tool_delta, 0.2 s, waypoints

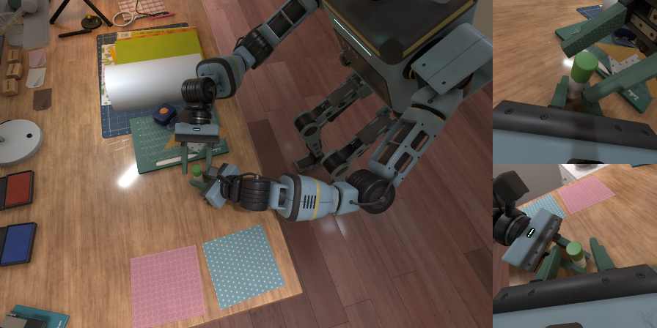R -107 716 400, -2 53 -85, -100 0 2, 51. L -110 770 402, -74 51 45, 52 0 85, 23. Camera 797, 3 86 51, 100 -3 0

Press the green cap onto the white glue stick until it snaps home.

R499500500500500500512 L498500500500499500495
